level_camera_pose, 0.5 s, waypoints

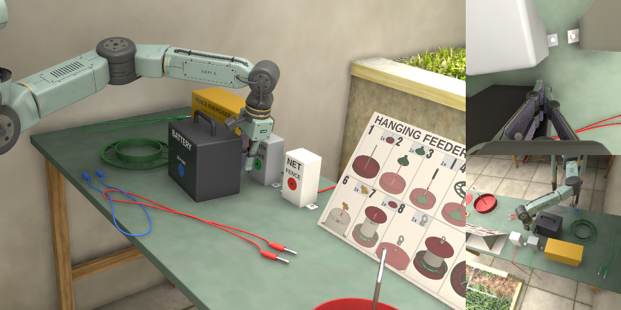R 67 606 1327, -10 99 11, 45 15 -88, 0. Base. Camera 1465, 2 40 92, 100 -5 0
R517652582490599511545515412000 B500500500

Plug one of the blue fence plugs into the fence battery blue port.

R515651578487599509542514410000
